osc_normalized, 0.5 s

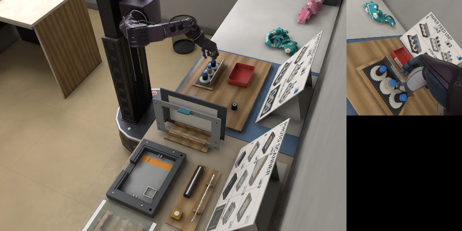R 464 -117 131, 0 0 -100, 96 28 0, 24, tips 13 21 105, 20 58 105, 5 57 105, -9 34 55, -18 33 50. Base. Camera 901 -1339 1130, -32 59 -74, 91 42 -6

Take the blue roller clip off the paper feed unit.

[0.010, -0.022, -0.294, 0.000, 0.000, 0.000, 0.41, 0.000, 0.000, 0.000, 0.000, 0.000, 0.000, 0.000, 0.000, 0.000, 0.000, 0.000, 0.000, 0.000, 0.000, 0.000, 0.000, 0.000, 0.000]
